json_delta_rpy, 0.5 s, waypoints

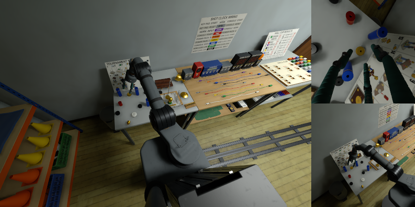R 734 204 855, 10 35 -93, 27 89 37, 71. Base. Head -17 56. Camera 8 148 1613, 53 -16 -83, -29 -96 0

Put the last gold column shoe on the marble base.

{"arm": {"position": {"x": 10.1, "y": 20.3, "z": -70.0}, "rotation": {"roll": 0.3, "pitch": -0.8, "yaw": -0.3}}}
